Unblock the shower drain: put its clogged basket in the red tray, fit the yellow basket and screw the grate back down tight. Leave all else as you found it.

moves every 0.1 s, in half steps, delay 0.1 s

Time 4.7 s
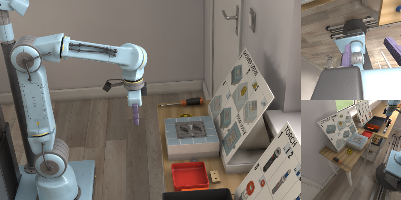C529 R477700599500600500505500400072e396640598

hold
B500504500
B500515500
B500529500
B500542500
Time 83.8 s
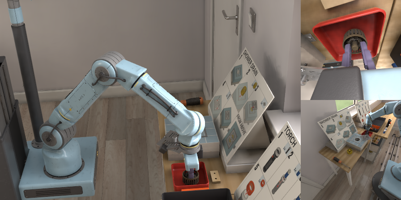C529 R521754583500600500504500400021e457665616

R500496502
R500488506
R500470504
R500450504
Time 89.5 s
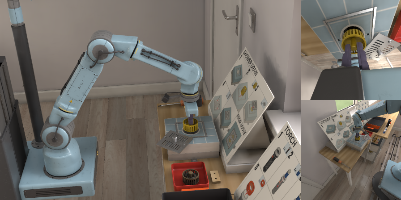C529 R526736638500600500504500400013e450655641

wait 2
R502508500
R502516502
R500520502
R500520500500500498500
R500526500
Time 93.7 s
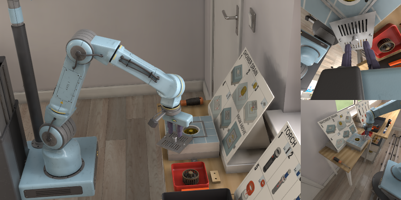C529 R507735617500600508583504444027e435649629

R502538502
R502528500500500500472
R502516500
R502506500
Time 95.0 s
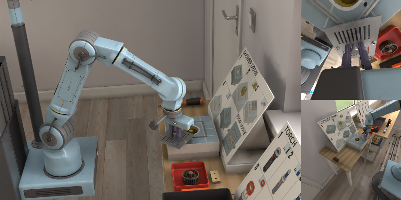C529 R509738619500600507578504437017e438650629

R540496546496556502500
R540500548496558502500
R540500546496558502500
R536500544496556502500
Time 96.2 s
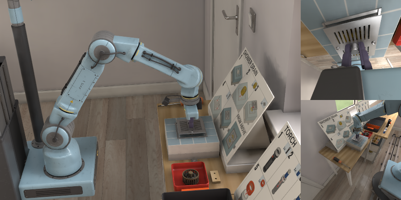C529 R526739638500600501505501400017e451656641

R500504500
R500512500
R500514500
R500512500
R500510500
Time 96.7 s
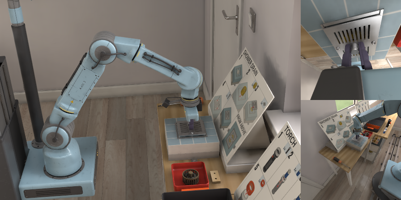C529 R526742638500600501505501400017e451656641

R498508500
hold
hold
hold
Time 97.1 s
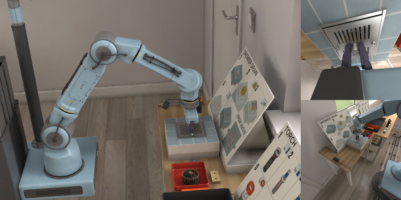C529 R526743638500600500505500400017e452656641

hold
hold
R500502500500500500510
R500502500500500500508
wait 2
R500498500
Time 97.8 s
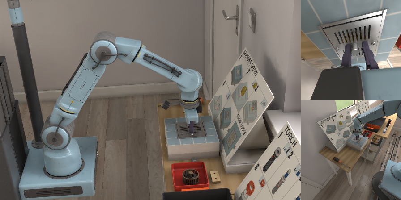C529 R526743638500600500505500400025e452657641

R500492502
R500484504500484500500
R498478502500456500500
R494476496498430500500
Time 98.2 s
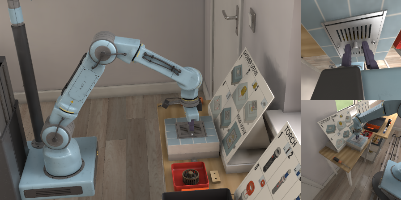C529 R526741639500600500514500401025e451656641

R493476490498412500500
R495480480500402500496
R498484464500404500500
R498490460500406500497
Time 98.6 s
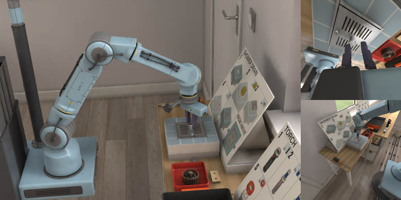C529 R524736635500600500573500432021e449655637

R498498462500404500500
R500506466500402500500
R501514472500402500500
R501518476500400500500
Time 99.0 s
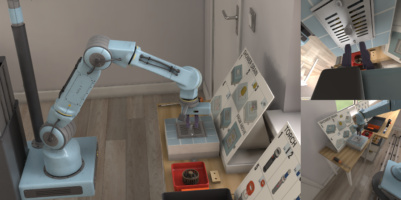C529 R524736628500600500600500499019e448655629

R501520482500400500500
R503520490500402500500
R504520494500414500500
R504516496500434500500
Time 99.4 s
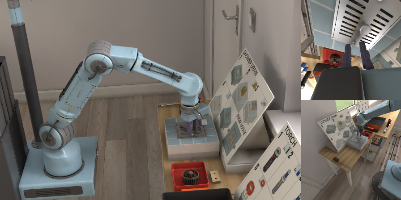C529 R525741624500600500574500567019e450657622

R502508498500464500500
hold
hold
hold
R500500500
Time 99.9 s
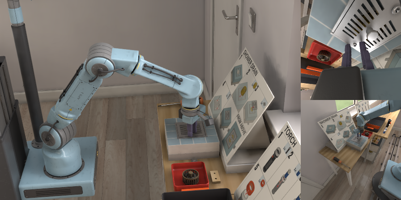C529 R525742624500600500557500582019e450659620

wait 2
R502500504500500500480
R504500508
R504500506
R500500500500506500500
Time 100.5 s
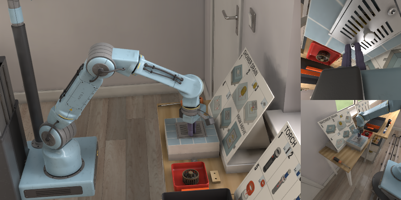C529 R526742625500600500557500582008e451659620

R498500500500534500500
R498500500500564500500
R498502502500588500500
R498502502500600500500
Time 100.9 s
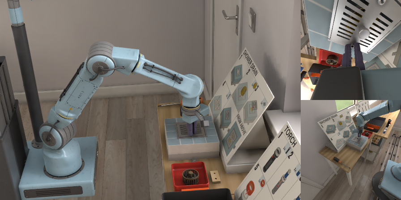C529 R525742625500600500581500559008e451658622

R500502502500606500500
R500502504500608500500
R500502504498606500500
R502502504500608502500
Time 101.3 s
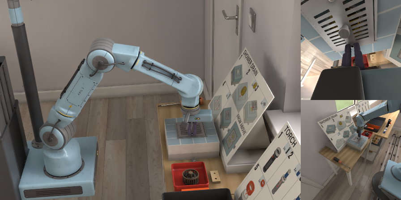C529 R525742626500600500598500482008e451657628

R502502502500606502500
R504502502500604500500
R504502502500606500500
R504502502500608500500
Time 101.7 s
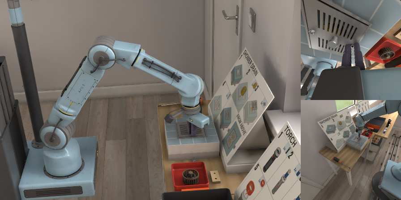C529 R526742627500600500554500416008e452657633

R504502500500608502500
R506502500500610502500
R504502498500610500500
R504502498500612500500
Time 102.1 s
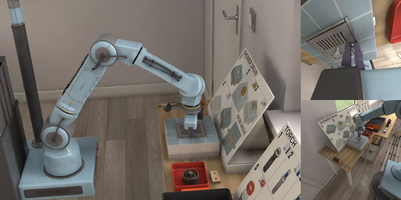C529 R526742627500600500474500403008e453657639

R504502498500612502500
R504502496500612502500
R502502496500614500500
R502502496500610500500
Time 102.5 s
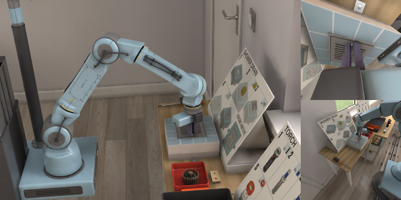C529 R527742626500600500410500456008e455658645

R502502496500612500500
R500502496500610500500
R500502496500612500500
R498502496500614500500
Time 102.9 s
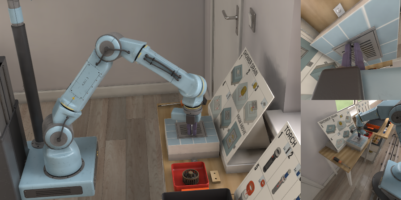C529 R527742625500600500408500539008e456660652

R498502498500612500500
R498502498500612500500
R496502500500612500500
R496502500500612500500
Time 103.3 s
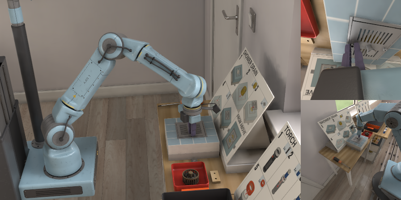C529 R526742625500600500469500595008e458663660

R496502502500614500500
R496502502500612500500
R498502504500604500500
R498504504500590500500e523542553
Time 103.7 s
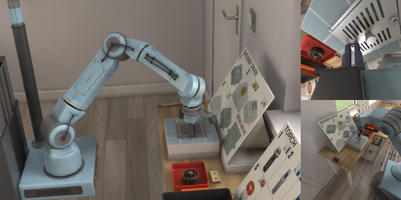C529 R526742625500600500551500586008e461668669

R498504504500564500500e523546553
R500502502500528500500
hold
hold
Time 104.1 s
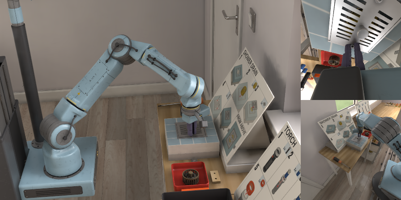C529 R525742625500600500580500560008e465675678

R498502500500498500510e502506506
R496502498500494500500e505510510
R496502496500466500500e502500498
R500502494500434500500e489476471
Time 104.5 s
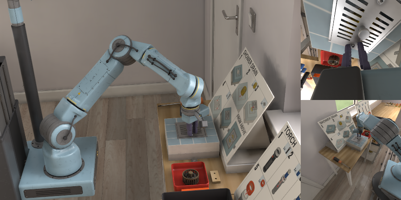C529 R525742625500600500577500564018e465676679

R504500494500410500500
R506498496500396500500
R508498498500390500500
R508498500500390500500
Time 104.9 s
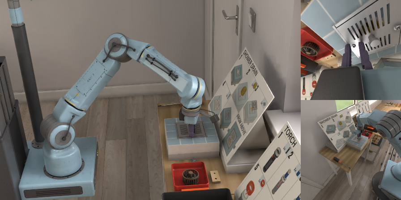C529 R526743624500600500516500599018e463670671

R508498500500390500500
R506500502500388500500
R506500504500388500500
R506500506500386500500
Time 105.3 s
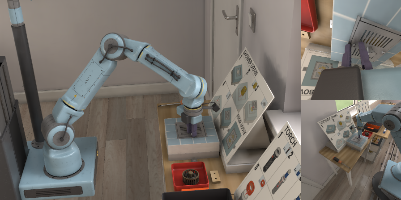C529 R527743624500600500437500578018e460664662

R504498506500388500500
R502498506500390500500
R502500508500390500500
R500500508500390500500
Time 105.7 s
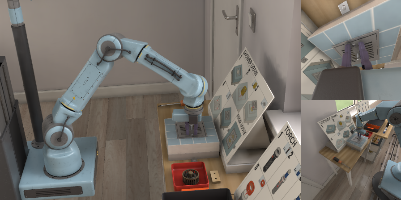C529 R528742626500600500400500503018e457661654

R498500506500390500500
R496500506500388500500
R496500506500390500500
R494500504500388500500
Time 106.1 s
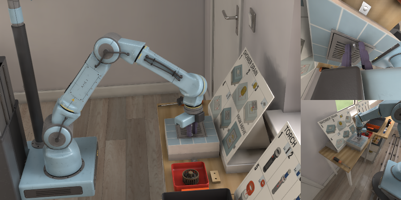C529 R528743627500600500432500427018e455659647

R492502502500388500500
R492500502500390500500
R492498500500390500500
R492500498500390500500
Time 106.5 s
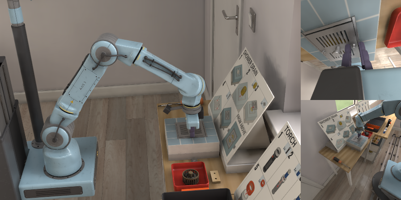C529 R526743628500600500509500400018e453657640

R492500496500390498500
R494500496500392498500
R496500494500394500500
R496500494500394500500
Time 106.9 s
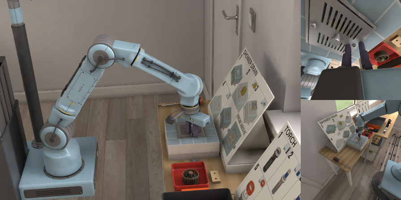C529 R525743627500600500580500440018e451657634

R498500494500394500500
R498500492500396500500
R500500492500394500500
R502500492500394500500
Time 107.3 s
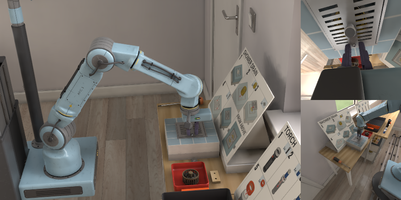C529 R524743625500600500599500517018e451657628

R504500494500402500500
R502500494500416500500
R502500496500442500500
R502500498500474500500
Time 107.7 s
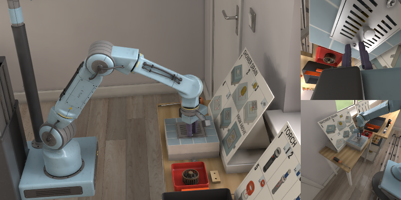C529 R525742624500600500565500576018e450658623

hold
hold
R500502502502500500482
R502502504
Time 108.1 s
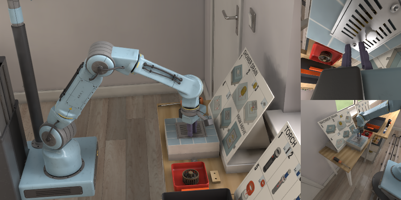C529 R525743624500600500560500580017e451658622

R504500506500506500500
R502500502498534500500
R498500502500566500500
R498500502500588500500
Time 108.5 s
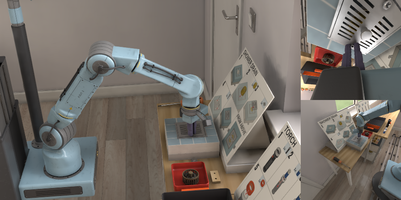C529 R526743625500600500573500568007e451658623

R498500502500600500500
R500500502500608500500
R500500504500608500500
R502500504500606500500
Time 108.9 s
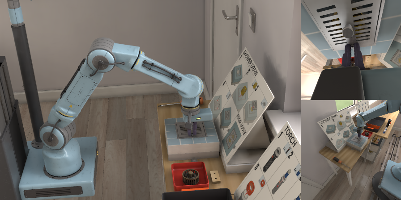C529 R525743626500600500600500498007e451657628

R502500502500606502500
R502500502500606502500
R504502502500608500500
R504502502498604500500
